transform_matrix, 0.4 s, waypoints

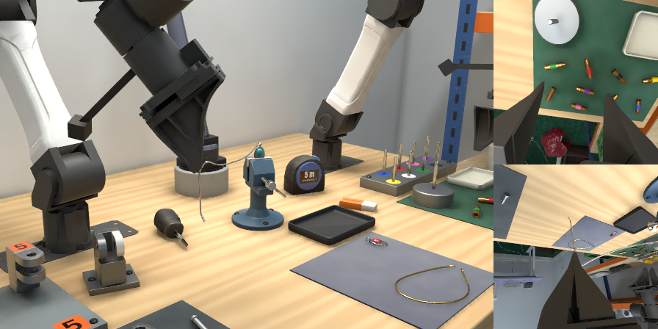R 259 -233 151, 44 44 -79, -70 71 0, 0. L 398 297 120, -2 -2 -100, 4 100 -2, 75. Camera 756 -639 335, -68 68 -28, 70 71 2
right matrix: -0.560 -0.703 0.439 0.259 -0.552 0.711 0.435 -0.233 -0.618 0.001 -0.786 0.151; gripper: 0.000
left matrix: -0.999 0.045 -0.022 0.398 0.045 0.999 -0.021 0.297 0.021 -0.022 -1.000 0.120; gripper: 0.075

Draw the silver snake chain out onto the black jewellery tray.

right matrix: -0.534 -0.735 0.419 0.283 -0.619 0.677 0.399 -0.283 -0.577 -0.046 -0.816 0.153
